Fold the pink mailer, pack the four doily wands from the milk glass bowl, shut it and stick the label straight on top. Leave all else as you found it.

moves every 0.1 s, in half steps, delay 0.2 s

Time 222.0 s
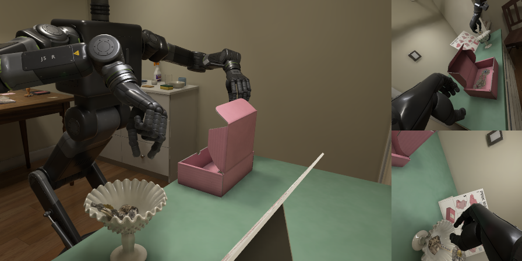C517 R470555389493588454598499482006t515532624i515562626m506544574r490540566l478539560e373523405 L533557528504595470487530594040t515481624i521425625m504426625r488425622l472423609e499528636

R484554454494498501500
R491554473
R497534488
hold
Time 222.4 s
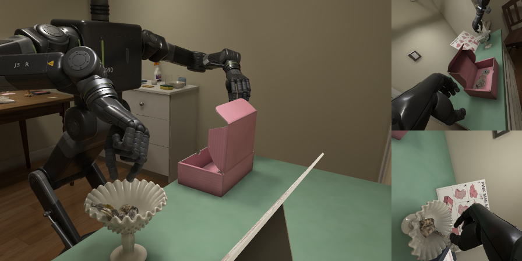C517 R464561374492585448599500485006t515532624i515562626m506544574r490540566l478539560e366522406 L533557528504595470487530594040t515481624i521425625m504426625r488425622l472423609e499528636

hold
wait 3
R502498503
hold
hold
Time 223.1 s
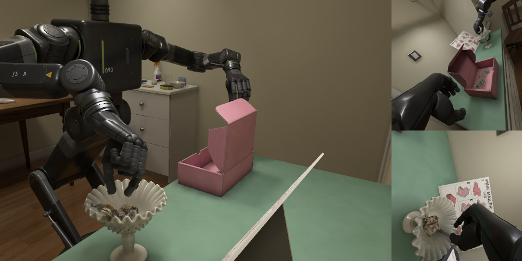C517 R463566372492585448599500486006t515532624i515562626m506544574r490540566l478539560e365522406 L533557528504595470487530594040t515481624i521425625m504426625r488425622l472423609e499528636

hold
R499514498500502500500
R500530496500504500500
R500544496500506500500
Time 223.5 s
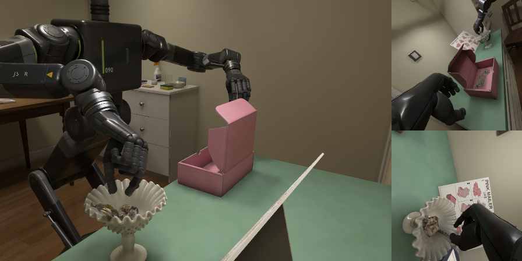C517 R464566373492585448599500486006t515532624i515562626m506544574r490540566l478539560e366523406 L533557528504595470487530594040t515481624i521425625m504426625r488425622l472423609e499528636

R501542495500506500500
R500538493500506500500
R499530491
R497526490
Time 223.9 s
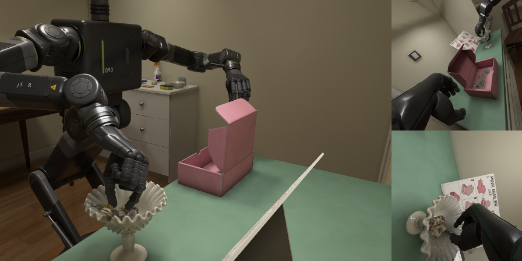C517 R464574372490585448598500482006t515532624i515562626m506544574r490540566l478539560e367525406 L533557528504595470487530594040t515481624i521425625m504426625r488425622l472423609e499528636

R497518490
R499510494
hold
hold
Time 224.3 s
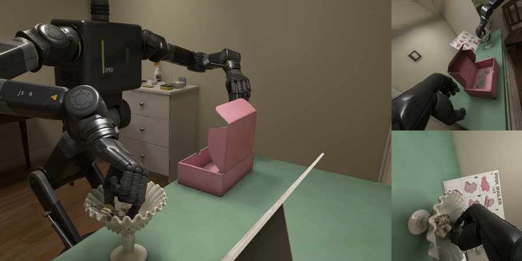C517 R463578370490585448598500481006t515532624i515562626m506544574r490540566l478539560e367527406 L533557528504595470487530594040t515481624i521425625m504426625r488425622l472423609e499528636

hold
hold
hold
R499500498
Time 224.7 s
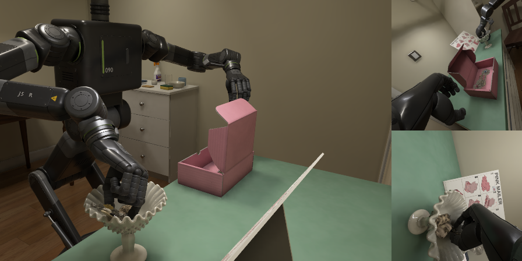C517 R463579370490585448598500481006t515532624i515562626m506544574r490540566l478539560e367527407 L533557528504595470487530594040t515481624i521425625m504426625r488425622l472423609e499528636

hold
Rt500499501
hold
hold
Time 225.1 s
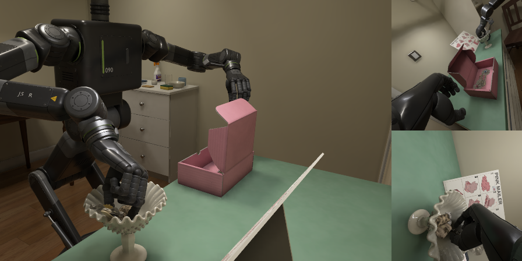C517 R463579370490585448598500481006t515532624i515562626m506544574r490540566l478539560e367527407 L533557528504595470487530594040t515481624i521425625m504426625r488425622l472423609e499528636

hold
Rt500499500
Rt500506500i501494500
hold
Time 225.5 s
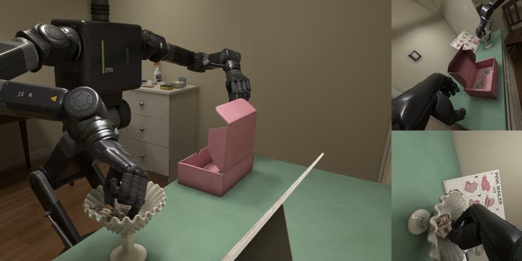C517 R463579370490585448598500481006t515532625i515562626m506544574r490540566l478539560e367527407 L533557528504595470487530594040t515481624i521425625m504426625r488425622l472423609e499528636

Rt500506500i501494500
Rt500506500i501494500
Rt500504499i501496499
Rt500508497i501492497m500500498r500500498l500501498
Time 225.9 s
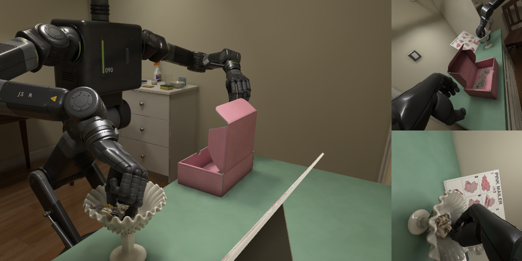C517 R463579369490585448598500481000t515537625i516557626m506544574r490540566l478539560e367527407 L533557528504595470487530594040t515481624i521425625m504426625r488425622l472423609e499528636

Rm500500497r500500497l501500497
Rt500511497i501490497m500500497l501501497
Rt501508498i501492498m500500497r500500497l501501497
Rm500500497r500500497
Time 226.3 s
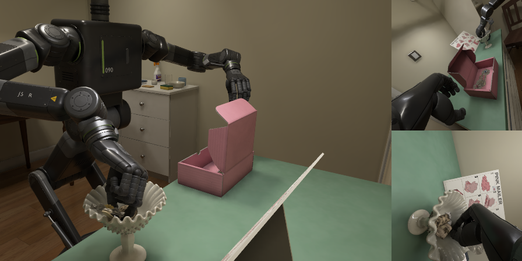C517 R463579369490585448598500481000t515538625i516555626m506544572r490540564l479539557e367527407 L533557528504595470487530594040t515481624i521425625m504426625r488425622l472423609e499528636

Rm500500497l500501498
R500498500498500501500m500500497r500501498
R499496503489500502500e503496498
R499490503479500503500
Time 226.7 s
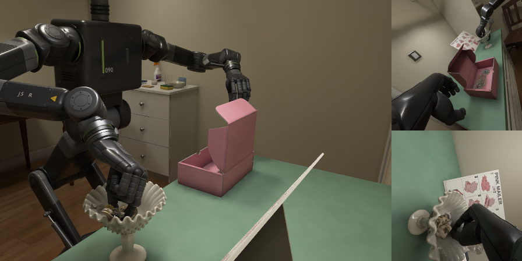C517 R463579370490585448598500481000t515539625i516555626m506544569r490540561l479540555e367527407 L533557528504595470487530594040t515481624i521425625m504426625r488425622l472423609e499528636

R499478498474500504500
R499466494479500503500
R497456488485500502500
R498444485489500502500
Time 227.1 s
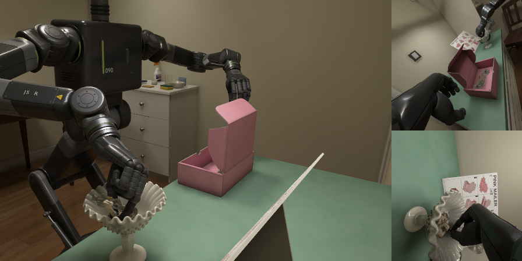C517 R463577369488579439598500481000t515539625i516555626m506544567r490541560l479541554e368527406 L533557528504595470487530594040t515481624i521425625m504426625r488425622l472423609e499528636

R498432489
R501422502
R508426525503502498500
R518440550510504497500
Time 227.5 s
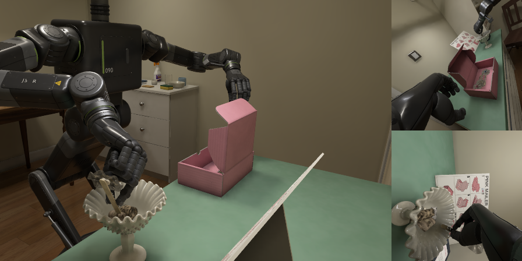C517 R463565367487573433598500481000t515539625i516555626m506544567r490541560l479541554e367525406 L533557528504595470487530594040t515481624i521425625m504426625r488425622l472423609e499528636

R531460579516506492500
R538474601522508489500
R541484615523508488500e551516495
R544488620524508490500e562518495
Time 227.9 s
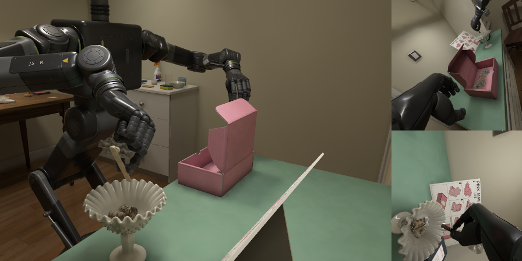C517 R467555377488578439598498478000t515539625i516555626m506544567r490541560l479541554e370523405 L533557528504595470487530594040t515481624i521425625m504426625r488425622l472423609e499528636

R544490620526508489500
R544492620526510489500
R543494619525510487500
R543502619523508488500
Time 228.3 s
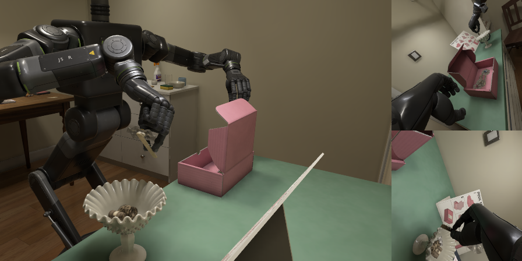C517 R475554400492588453596494472000t515539625i516555626m506544567r490541560l479541554e381527404 L533557528504595470487530594040t515481624i521425625m504426625r488425622l472423609e499528636

R541512618523508488500
R541522618523508488500
R541532615526508489500
R541538615526508489500e571546537
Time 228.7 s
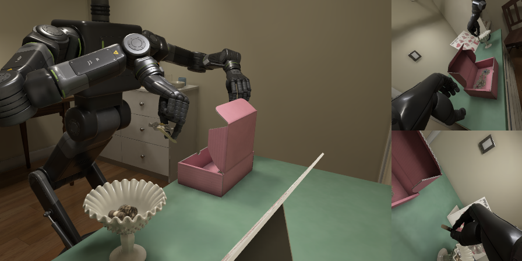C517 R484555424497595468593491466000t515539625i516555626m506544567r490541560l479541554e396534407 L533557528504595470487530594040t515481624i521425625m504426625r488425622l472423609e499528636

R539542612523508488500e565546542
R539544612523508488500e562550549
R539546612523508488500e559554555
R536544607522508489500
